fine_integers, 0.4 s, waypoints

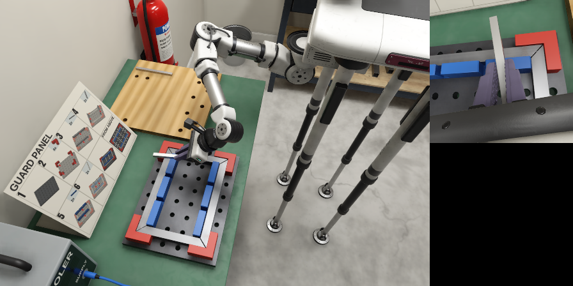R 557 438 122, 71 14 -69, 19 -98 0, 12. Base. Camera 280 952 999, 16 -55 -82, -96 -29 0
55724,43800,12187,-28011,-2748,-12076,1152,0,0,0

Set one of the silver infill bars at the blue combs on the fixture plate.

51039,48233,9587,-28584,-984,-12332,0,-51,32,1
